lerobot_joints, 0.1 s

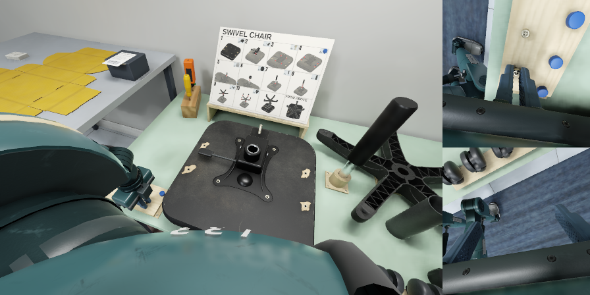R joints 86 105 -81 130 -86 93 -154, 268 -422 250, -1 0 -100, 0 -100 0, 110. L joints 48 97 -101 131 53 -49 -31, 194 387 31, 0 0 -100, 98 20 0, 10. Torso joints 260. Base. Head 32 48. Camera 96 41 586, 57 35 -74, 52 -85 0
{"right_j1.pos": 85.8, "right_j2.pos": 104.6, "right_j3.pos": -81.3, "right_j4.pos": 130.1, "right_j5.pos": -86.0, "right_j6.pos": 93.4, "right_j7.pos": -154.3, "right_grip.pos": 100, "left_j1.pos": 47.6, "left_j2.pos": 96.9, "left_j3.pos": -100.6, "left_j4.pos": 131.0, "left_j5.pos": 52.7, "left_j6.pos": -49.2, "left_j7.pos": -30.7, "left_grip.pos": 9, "t1.pos": 260.0, "forward.pos": 0.0, "left.pos": 0.0, "turn_left.pos": 0.0, "pan.pos": 31.6, "tilt.pos": 47.9}

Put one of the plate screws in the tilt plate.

{"right_j1.pos": 85.8, "right_j2.pos": 104.6, "right_j3.pos": -81.3, "right_j4.pos": 130.1, "right_j5.pos": -86.0, "right_j6.pos": 93.4, "right_j7.pos": -154.3, "right_grip.pos": 100, "left_j1.pos": 47.7, "left_j2.pos": 97.0, "left_j3.pos": -100.6, "left_j4.pos": 131.2, "left_j5.pos": 52.7, "left_j6.pos": -49.3, "left_j7.pos": -30.7, "left_grip.pos": 0, "t1.pos": 260.0, "forward.pos": 0.0, "left.pos": 0.1, "turn_left.pos": 0.0, "pan.pos": 31.6, "tilt.pos": 47.9}
